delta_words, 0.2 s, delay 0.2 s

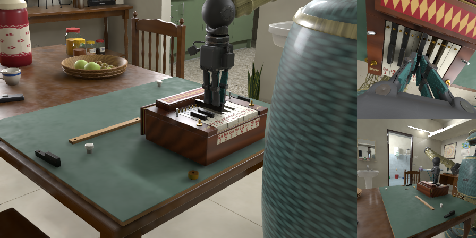R 111 357 1084, 2 100 -2, 70 0 72, 11. Base. Camera 508, 1 36 93, 100 -3 0

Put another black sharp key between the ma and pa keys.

R down 7 near 1 tipaway 0 close 5 B500500500
